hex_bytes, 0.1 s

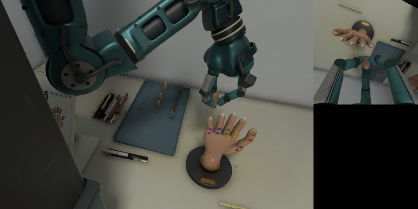R 154 309 367, 0 100 1, -90 -1 44, 10, tips 0 -13 151, 12 7 151, -12 7 152. Base. Camera 553, 2 67 74, 100 -3 0

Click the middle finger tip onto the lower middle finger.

84874E75D7FF7FF8F4EEB800800800800800800800800800800800800
